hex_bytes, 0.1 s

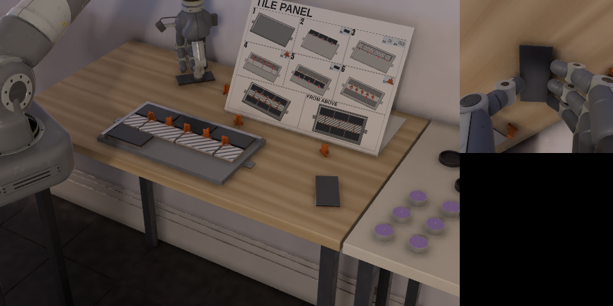R -112 870 1719, 0 100 0, -25 0 97, 35, tips 0 -31 176, 30 29 178, 0 28 178, -30 28 178. Base. Camera 906, -1 56 83, 100 2 0

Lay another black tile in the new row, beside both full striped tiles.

800802806800800800C51800800800800800800800800800800800800800800800
